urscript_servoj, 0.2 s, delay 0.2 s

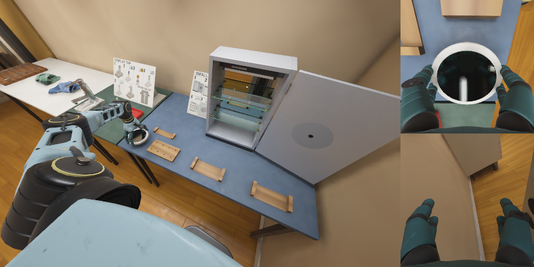R joints -9 5 -34 33 18 -87 -51, -76 -239 616, -89 -22 -40, -1 89 -46, 112, tips 19 -66 131, 19 66 131, -19 66 131, -19 -66 131. L joints 37 71 -58 49 91 -65 -23, 383 640 843, 0 0 -100, -100 -8 0, 111, tips 19 62 131, 19 -65 130, -19 -64 130, -19 63 131. Torso joints 783. Base. Camera 119 40 1479, 56 32 -76, 50 -87 0
servoj([-0.1597, 0.0895, -0.5959, 0.5678, 0.3210, -1.5145, -0.8963]) # right
rq_move(0) # right
set_thumb([0.019, -0.066, 0.131]) # right
set_index([0.019, 0.066, 0.131]) # right
set_middle([-0.019, 0.066, 0.131]) # right
set_ring([-0.019, -0.066, 0.131]) # right
servoj([0.6399, 1.2382, -1.0078, 0.8473, 1.5944, -1.1422, -0.3973]) # left
rq_move(2) # left
set_thumb([0.019, 0.062, 0.131]) # left
set_index([0.019, -0.065, 0.130]) # left
set_middle([-0.019, -0.064, 0.130]) # left
set_ring([-0.019, 0.063, 0.131]) # left
set_torso([0.783])
set_base([0.000, 0.000, 0.0000])

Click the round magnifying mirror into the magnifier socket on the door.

servoj([-0.1599, 0.0901, -0.5958, 0.5674, 0.3214, -1.5133, -0.8975]) # right
servoj([0.6395, 1.3332, -0.9966, 1.0097, 1.5877, -1.1761, -0.3054]) # left
rq_move(36) # left
set_thumb([0.018, 0.012, 0.130]) # left
set_index([0.019, 0.010, 0.121]) # left
set_middle([-0.019, 0.010, 0.120]) # left
set_ring([-0.019, -0.010, 0.120]) # left
